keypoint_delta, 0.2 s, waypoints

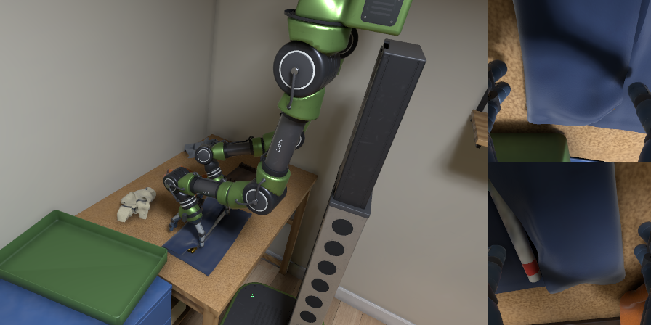R -19 895 1086, -4 100 3, -87 -4 49, 126, tips 0 -73 146, 12 72 146, -12 72 147. L -101 897 895, -7 100 5, 87 9 -49, 117, tips 0 68 146, 12 -67 146, -12 -67 147. Base. Camera 939, 7 52 85, 99 -13 0

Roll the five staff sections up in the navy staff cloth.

R495514503507494495507505495t500500500i500500500m500500500 L493512503517494491509509496t500501500i500500500m500500500 B500500500
